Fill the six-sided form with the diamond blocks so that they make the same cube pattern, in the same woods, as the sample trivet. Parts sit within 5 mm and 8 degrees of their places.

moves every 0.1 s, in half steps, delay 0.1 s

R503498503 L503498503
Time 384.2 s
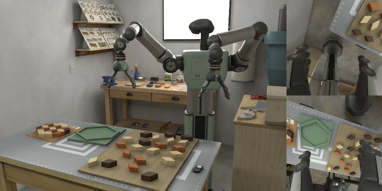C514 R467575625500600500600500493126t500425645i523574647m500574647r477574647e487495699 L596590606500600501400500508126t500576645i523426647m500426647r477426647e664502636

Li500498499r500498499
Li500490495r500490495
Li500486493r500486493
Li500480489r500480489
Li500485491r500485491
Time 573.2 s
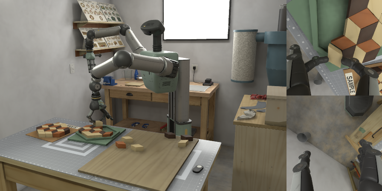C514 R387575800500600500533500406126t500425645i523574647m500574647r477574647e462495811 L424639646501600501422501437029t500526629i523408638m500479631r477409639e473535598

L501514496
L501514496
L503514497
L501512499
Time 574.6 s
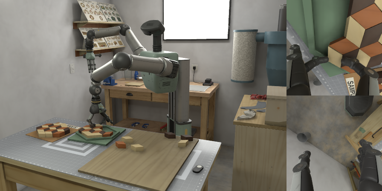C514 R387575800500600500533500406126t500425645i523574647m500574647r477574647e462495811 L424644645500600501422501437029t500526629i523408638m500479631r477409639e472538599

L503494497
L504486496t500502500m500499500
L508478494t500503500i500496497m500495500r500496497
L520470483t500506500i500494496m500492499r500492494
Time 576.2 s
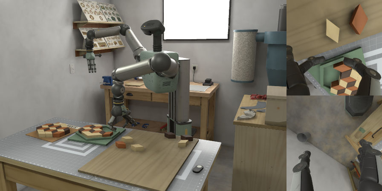C514 R387575800500600500533500406126t500425645i523574647m500574647r477574647e462495811 L465637602499600501423500437044t500531629i523398629m500470630r477399631e521537568

L543516456
L528514471
L515510484e511500500
L508504494e503496500
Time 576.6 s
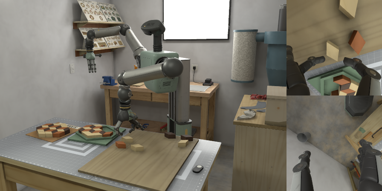C514 R387575800500600500533500406126t500425645i523574647m500574647r477574647e462495811 L473640593499600501423500437044t500531629i523398629m500470630r477399631e535544565

hold
hold
hold
hold
hold
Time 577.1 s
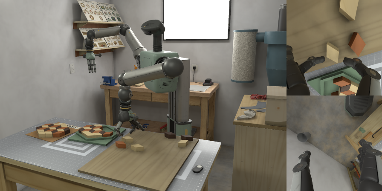C514 R387575800500600500533500406126t500425645i523574647m500574647r477574647e462495811 L473640593500600500423500436044t500531629i523398629m500470630r477399631e536543565

L501500501
hold
hold
L501498501
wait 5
L504508504
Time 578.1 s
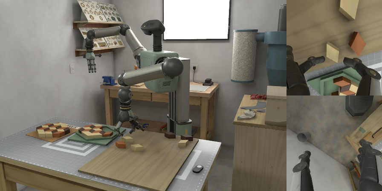C514 R387575800500600500533500406126t500425645i523574647m500574647r477574647e462495811 L473640593500600500423500436044t500531629i523398629m500470630r477399631e536543565

L509516508
L509522506
L504524501t500497500m500502500r500498498
L503516500t500494500m500505500
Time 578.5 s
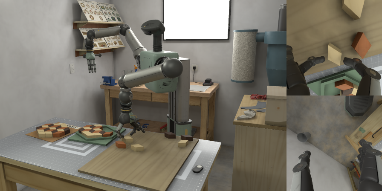C514 R387575800500600500533500406126t500425645i523574647m500574647r477574647e462495811 L474644594500600500423500436044t500531629i523398629m500470630r477399631e535544564

L501506501500500500500
L501502501m500505500r500498498
Lt500497500m500505500
Lm500505500
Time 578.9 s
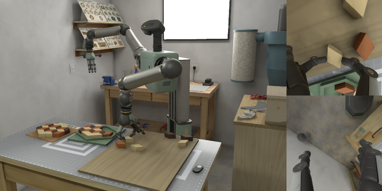C514 R387575800500600500533500406126t500425645i523574647m500574647r477574647e462495811 L474646594500600500423500436033t500526629i523398629m500476630r477400631e534545564

Lt500502500m500501500
Lt500500499i500503503m500503498r500499499
Lt500499499i500505504m500504498r500502502
Lt500497499i500506505m500505499r500504503
Lt500497499i500506505r500505504
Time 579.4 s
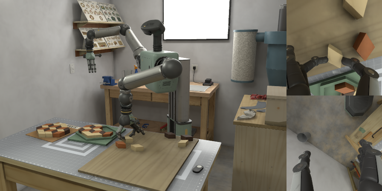C514 R387575800500600500533500406126t500425645i523574647m500574647r477574647e462495811 L474646594500600500423500436031t500526629i523401632m500478630r477402633e534545564

Lt500497499i500506505
L503496500t500496499i500507505r500505503
L503490500i500507504m500504499r500503502
L501476501i500505503r500503502
